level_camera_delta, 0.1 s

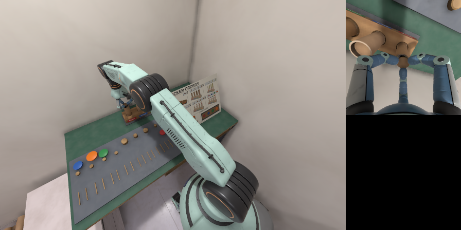R -319 551 538, 0 100 0, -91 0 -41, 23, tips 0 -20 132, 17 10 132, -17 9 132. Base. Camera 700, 0 77 63, 100 0 0

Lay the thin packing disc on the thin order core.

R495502508501500501485t500502499i496498498m504498498
